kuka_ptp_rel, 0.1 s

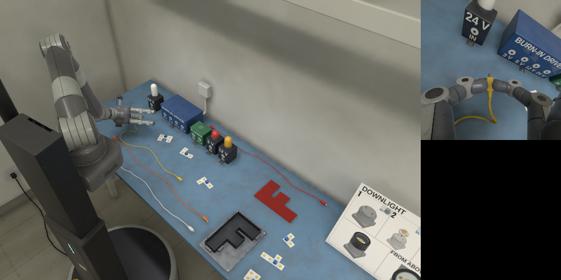R joints -57 66 -11 113 79 -51 80, 567 244 74, 78 -22 -59, 2 -93 36, 5, tips 0 -17 157, 30 126 155, 0 12 159, -30 127 155. Torso joints 894. Base. Camera -423 -861 1324, 59 38 -71, 54 -84 -1

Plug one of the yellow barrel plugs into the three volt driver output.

PTP_REL {A1 0.84, A2 1.29, A3 -0.54, A4 -2.24, A5 4.61, A6 0.12, A7 -2.64}
GRIP(0.0)
